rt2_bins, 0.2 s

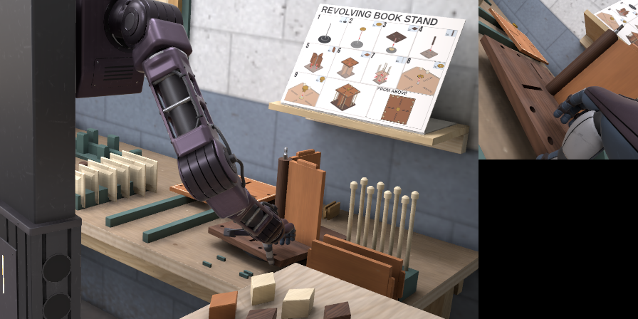R 384 -221 55, 37 17 -91, 76 51 40, 51, tips 12 7 105, 18 70 106, 3 71 105, -11 71 102, -23 73 92. Base. Camera -686 -1316 696, 63 73 -27, 77 -64 6

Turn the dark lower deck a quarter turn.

0 136 120 127 135 132 127 98 128 129 128 128 128 128 128 128 128 128 128 128 128 128 128 128 128 128
